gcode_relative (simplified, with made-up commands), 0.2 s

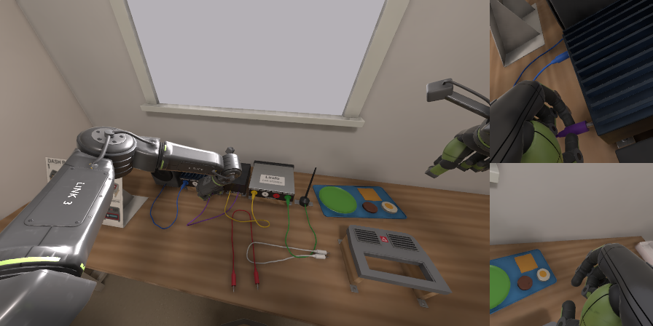R 462 -343 1034, 17 4 -99, 71 -70 9, 10, tips 17 29 107, 17 65 108, 6 43 74, -10 40 66, -22 39 59. L 521 235 755, 17 -3 -98, 10 -99 5, 1, tips 17 -35 106, 19 -56 109, 6 -46 63, -10 -43 55, -22 -42 50. Base. Head 11 38. Camera 107 16 1271, 77 15 -62, 19 -98 0

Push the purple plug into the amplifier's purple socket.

T2 G91 G1 X0.6 Y0.5 Z-0.2 A0.0 B0.1 C1.5 S0.0
